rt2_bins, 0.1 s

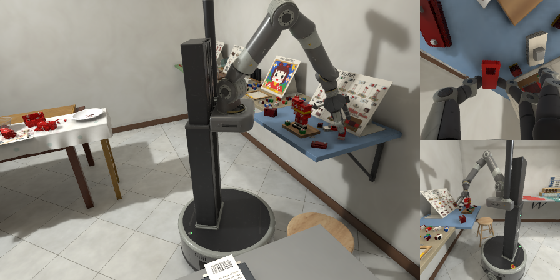R 597 67 847, 35 -9 -93, 26 96 0, 25, tips 0 -26 175, 30 107 171, 0 23 177, -30 108 169. Base. Camera 209 -1232 1427, -19 87 -45, 98 18 -7

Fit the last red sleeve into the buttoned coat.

0 127 128 138 128 128 126 237 128 128 128 128 126 129 128 128 128 128 127 129 128 128 128
